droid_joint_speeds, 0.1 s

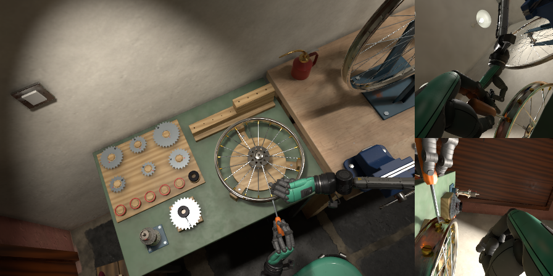R joints 57 48 -79 98 2 9 2, 554 -24 148, 83 36 -42, -25 92 31, 0, tips 21 44 80, 17 48 125, 6 44 75, -10 40 66, -23 39 60. L joints 21 23 -67 60 30 81 -44, 442 24 55, 90 -36 25, 40 45 -80, 11, tips 15 -32 124, 24 -58 125, 6 -57 125, -10 -43 56, -22 -42 50. Torso joints 331. Base. Camera 387 207 1181, 39 -13 -91, -54 -83 -11

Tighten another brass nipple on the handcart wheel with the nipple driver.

[0.00, 0.00, 0.00, 0.00, 0.00, 0.00, 0.00, 1.00, 0.000, 0.000, 0.000, 0.000, 0.000, 0.000, 0.000, 0.000, 0.000, 0.000, 0.000, 0.000, 0.000, 0.000, 0.000, 0.00, 0.00, 0.00, 0.00, 0.00, 0.00, 0.00, 1.00, 0.000, 0.000, 0.000, 0.000, 0.000, 0.000, 0.000, 0.000, 0.000, 0.000, 0.000, 0.000, 0.000, 0.000, 0.000, 0.000, 0.000, 0.000, 0.00]
